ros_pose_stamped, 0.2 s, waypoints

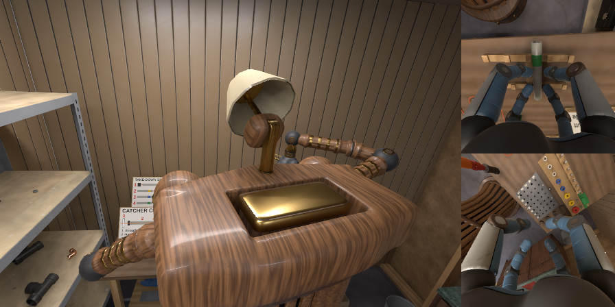R 441 -385 496, 0 0 -100, -17 -99 0, 49, tips 0 -34 179, 35 0 179, 0 34 179, -35 0 179. L 530 232 48, 0 0 -100, -47 88 0, 39, tips 0 30 178, 29 0 178, 0 -29 178, -29 0 178. Base. Camera -453 298 1127, 86 -33 -39, -33 -94 5
right_pose: {position: {x: 0.4410, y: -0.3854, z: 0.4962}, orientation: {x: 0.997, y: -0.083, z: -0.001, w: 0.001}}
right_gripper: {position: 0.0492}
right_thumb: {thumb_x: 0.0000, thumb_y: -0.0343, thumb_z: 0.1785}
right_index: {index_x: 0.0350, index_y: -0.0002, index_z: 0.1791}
right_middle: {middle_x: 0.0002, middle_y: 0.0345, middle_z: 0.1788}
right_ring: {ring_x: -0.0345, ring_y: 0.0003, ring_z: 0.1785}
left_pose: {position: {x: 0.5296, y: 0.2323, z: 0.0485}, orientation: {x: -0.244, y: 0.970, z: 0.001, w: 0.001}}
left_gripper: {position: 0.0389}
left_thumb: {thumb_x: 0.0000, thumb_y: 0.0297, thumb_z: 0.1780}
left_index: {index_x: 0.0288, index_y: 0.0000, index_z: 0.1781}
left_middle: {middle_x: 0.0001, middle_y: -0.0287, middle_z: 0.1782}
left_ring: {ring_x: -0.0292, ring_y: -0.0003, ring_z: 0.1778}
base: {forward: 0.0000, left: 0.0000, turn_left: 0.000}

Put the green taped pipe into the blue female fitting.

right_pose: {position: {x: 0.4408, y: -0.3854, z: 0.4963}, orientation: {x: 0.997, y: -0.083, z: -0.001, w: 0.001}}
right_gripper: {position: 0.0493}
right_index: {index_x: 0.0351, index_y: -0.0002, index_z: 0.1791}
right_middle: {middle_x: 0.0002, middle_y: 0.0346, middle_z: 0.1788}
right_ring: {ring_x: -0.0346, ring_y: 0.0003, ring_z: 0.1785}
left_pose: {position: {x: 0.5299, y: 0.2309, z: 0.0339}, orientation: {x: -0.248, y: 0.969, z: -0.001, w: 0.001}}
left_gripper: {position: 0.0287}
left_thumb: {thumb_x: 0.0000, thumb_y: 0.0247, thumb_z: 0.1760}
left_index: {index_x: 0.0198, index_y: 0.0000, index_z: 0.1751}
left_middle: {middle_x: 0.0001, middle_y: -0.0197, middle_z: 0.1752}
left_ring: {ring_x: -0.0212, ring_y: -0.0003, ring_z: 0.1748}
base: {forward: 0.0001, left: 0.0001, turn_left: 0.000}
